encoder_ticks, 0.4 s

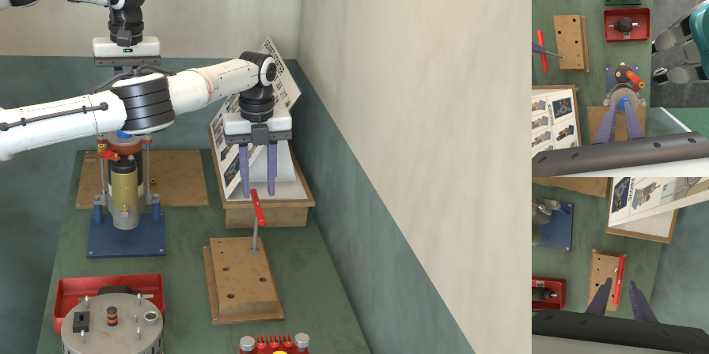R joints 104 25 -112 54 -74 82 -39, 630 -253 179, 7 -4 -100, 90 -42 8, 39. L joints 111 9 -92 78 -70 95 -38, 459 -5 276, 0 0 -100, -95 31 0, 19. Torso joints 359. Base. Camera -68 -1226 846, 52 71 -47, 82 -56 7
3230,2331,772,2657,1207,2980,1603,39,3306,2146,997,2939,1249,3129,1616,19,359,0,0,2048

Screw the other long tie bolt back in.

3229,2331,772,2658,1207,2980,1603,39,3355,2170,940,2996,1304,3080,2196,19,359,0,0,2048
